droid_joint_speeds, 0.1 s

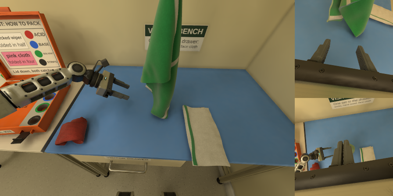R joints 133 13 -82 64 92 -104 50, 498 -63 1367, 57 -3 -82, 2 -100 5, 2. L joints 60 45 -72 83 121 -54 -70, 503 97 911, 7 -82 -57, -100 -8 0, 62. Torso joints 422. Base. Head 0 48. Camera 119 0 1293, 67 0 -74, 0 -100 0

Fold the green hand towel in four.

[0.01, 0.01, 0.01, 0.04, 0.00, -0.01, 0.03, 0.96, 0.26, -0.98, 0.06, -1.47, 0.07, -0.78, -0.68, 0.51, 0.000, 0.000, 0.000, 0.00, 0.00, 0.00]
